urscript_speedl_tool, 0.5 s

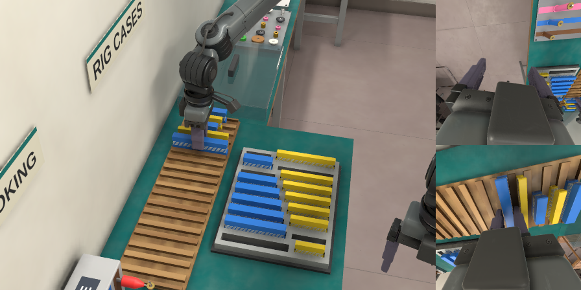R -37 913 1089, 0 100 0, 22 0 97, 24. L 320 725 546, 0 100 0, -88 0 48, 94. Base. Camera 953, 1 65 76, 100 -1 0

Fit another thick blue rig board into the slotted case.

speedl(in_tool([0.000, 0.000, -0.001, 0.00, 0.00, 0.00]), a=5) # right
rq_move(255) # right
speedl(in_tool([0.000, 0.000, 0.000, 0.00, 0.00, 0.00]), a=5) # left
rq_move(0) # left
set_base([0.000, 0.000, 0.000])
